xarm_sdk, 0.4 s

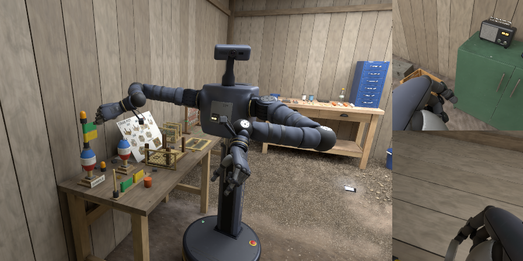R 538 -447 1133, 7 -86 -50, 100 9 0, 18, tips 15 24 124, 15 69 125, 7 45 63, -10 43 56, -22 42 51. L 616 251 1057, 53 -37 -77, -57 -82 0, 49, tips 15 -3 124, 15 -90 125, 6 -44 74, -10 -40 66, -21 -39 59. Base. Camera 1211 522 1428, -81 -50 -29, -53 85 2
right.set_servo_cartesian([537.9, -446.8, 1133.1, 179.9, 60.1, 94.8])
right.set_gripper_position(160)
right.move_thumb(15.2, 23.7, 124.2)
right.move_index(15.5, 68.6, 125.2)
right.move_middle(6.5, 44.8, 63.0)
right.move_ring(-9.9, 43.3, 55.7)
right.move_little(-21.8, 41.6, 50.7)
left.set_servo_cartesian([616.5, 250.6, 1056.7, 179.9, -40.0, -34.8])
left.set_gripper_position(431)
left.move_thumb(15.2, -3.2, 124.4)
left.move_index(15.1, -90.2, 125.4)
left.move_middle(6.3, -43.7, 73.8)
left.move_ring(-10.1, -39.8, 66.0)
left.move_little(-21.1, -38.7, 59.5)
base.move(0.0, 0.0, 0.0)

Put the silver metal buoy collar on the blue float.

right.set_servo_cartesian([536.6, -447.8, 1133.7, 179.8, 60.1, 94.8])
right.set_gripper_position(22)
right.move_thumb(16.2, 39.5, 120.4)
right.move_index(17.3, 53.6, 121.1)
right.move_middle(6.5, 44.3, 63.6)
right.move_ring(-10.0, 42.7, 55.9)
right.move_little(-21.3, 41.2, 51.0)
left.set_servo_cartesian([616.1, 249.8, 1057.0, 180.0, -40.0, -34.8])
left.set_gripper_position(433)
left.move_thumb(15.3, -3.5, 124.4)
left.move_middle(6.3, -44.1, 73.1)
left.move_ring(-10.2, -39.8, 65.9)
left.move_little(-20.8, -38.6, 59.4)
base.move(0.0, 0.0, -12.6)
